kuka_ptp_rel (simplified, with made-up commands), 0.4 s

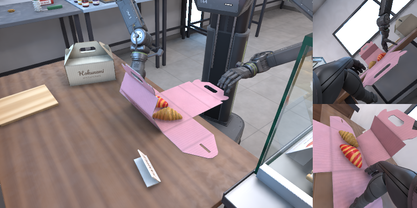R joints 91 29 -126 90 43 -33 77, 586 -100 15, 2 1 -100, 94 34 2, 81, tips 13 -11 103, 18 87 105, 3 90 105, -11 90 102, -23 85 87. L joints 20 68 -84 124 -74 -52 121, 387 177 16, 66 -26 -71, -66 26 -70, 66, tips 12 0 104, 18 -79 105, 3 -79 105, -10 -79 102, -23 -80 90. Torso joints 711. Base. Camera 1209 402 539, -66 -45 -60, -56 83 -1

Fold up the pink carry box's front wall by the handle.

R: PTP_REL {A1 -1.02, A2 -0.29, A3 0.17, A4 -0.99, A5 -0.63, A6 0.39, A7 0.12}
L: PTP_REL {A1 0.04, A2 -0.04, A3 0.03, A4 -0.07, A5 0.08, A6 0.08, A7 0.01}
L: GRIP(66.3)
